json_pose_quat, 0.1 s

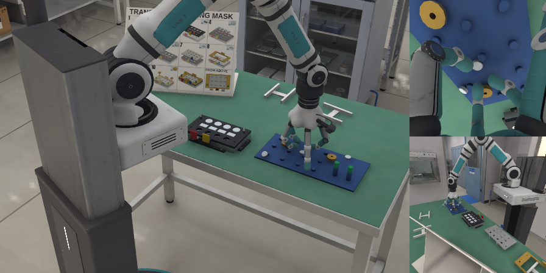R 542 -175 32, 0 0 -100, -50 87 0, 31, tips 0 -23 133, 111 -36 131, 14 19 133, -14 19 132, -112 -36 130. Base. Camera -474 -977 919, 52 65 -56, 78 -63 -1
{"arm": {"position": [0.542, -0.175, 0.032], "rotation": [0.000, -0.257, 0.966, 0.000], "gripper": 0.031, "thumb": [0.000, -0.023, 0.133], "index": [0.111, -0.036, 0.131], "middle": [0.014, 0.019, 0.133], "ring": [-0.014, 0.019, 0.132], "little": [-0.112, -0.036, 0.130]}, "base": [0.000, 0.000, 0.000]}

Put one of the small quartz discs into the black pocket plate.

{"arm": {"position": [0.542, -0.175, 0.023], "gripper": 0.022, "thumb": [0.000, -0.017, 0.129], "middle": [0.010, 0.014, 0.130], "ring": [-0.010, 0.015, 0.130]}}
